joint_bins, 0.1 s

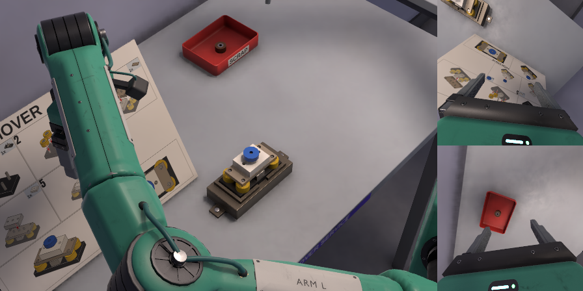R joints 122 51 -119 87 -70 87 108, 637 -376 164, 1 1 -100, -98 -21 -1, 90. L joints 117 30 -102 77 -67 97 -134, 661 180 251, 0 0 -100, 0 100 0, 110. Torso joints 539. Camera 172 745 1073, 28 -59 -76, -91 -42 -1

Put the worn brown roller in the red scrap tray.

done
